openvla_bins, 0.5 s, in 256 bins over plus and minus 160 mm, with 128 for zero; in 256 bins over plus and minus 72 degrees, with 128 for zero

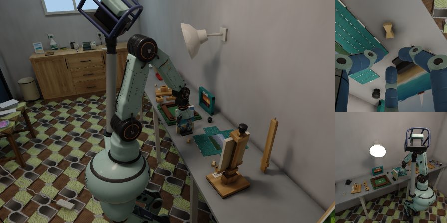R 113 97 1324, 17 80 57, -57 -39 72, 24, tips 0 -20 146, 18 10 147, -17 10 146. Base. Camera 1655, -4 -87 -49

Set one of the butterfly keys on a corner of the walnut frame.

135 149 144 117 108 129 43 128 128 128 128 128 128 128 128 128 128 128 128
